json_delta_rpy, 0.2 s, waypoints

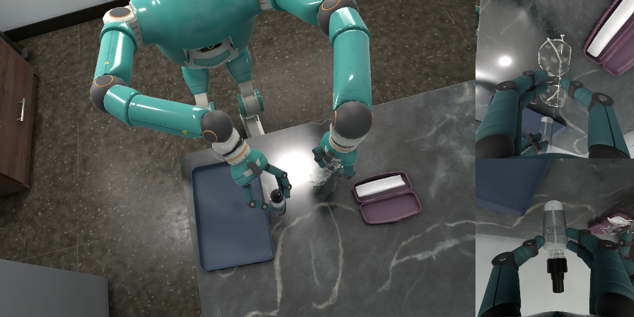R 739 79 122, 57 37 -73, -54 84 1, 32, tips 0 -24 145, 12 24 147, -12 26 147. L 684 239 101, -4 -5 -100, 89 46 -6, 20, tips 0 18 145, 12 -19 146, -12 -18 146. Camera 980 51 893, -43 -4 -90, 21 97 -15

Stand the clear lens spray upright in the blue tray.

{"right": {"position": {"x": 30.2, "y": -98.6, "z": 0.0}, "rotation": {"roll": -0.4, "pitch": 0.8, "yaw": -0.5}, "grip": 0.14, "thumb": {"thumb_x": 0.0, "thumb_y": 12.4, "thumb_z": -3.8}, "index": {"index_x": 0.0, "index_y": -9.6, "index_z": -2.1}, "middle": {"middle_x": 0.0, "middle_y": -11.8, "middle_z": -2.9}}, "left": {"position": {"x": -4.8, "y": -70.7, "z": 0.0}, "rotation": {"roll": -1.7, "pitch": 2.1, "yaw": 17.1}, "grip": 0.04, "thumb": {"thumb_x": 0.0, "thumb_y": -6.4, "thumb_z": -2.3}, "index": {"index_x": 0.0, "index_y": 6.1, "index_z": -2.1}, "middle": {"middle_x": 0.0, "middle_y": 5.6, "middle_z": -1.7}}}
